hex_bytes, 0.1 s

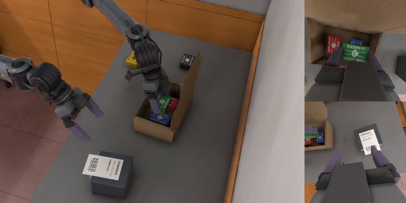R -130 916 744, 62 76 -19, -30 0 -96, 94. L 95 990 923, 31 94 -13, -37 0 -93, 74. Camera 1092, 4 73 68, 100 -6 0

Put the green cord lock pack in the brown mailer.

8008008008008008000007C880289D8008008004C4
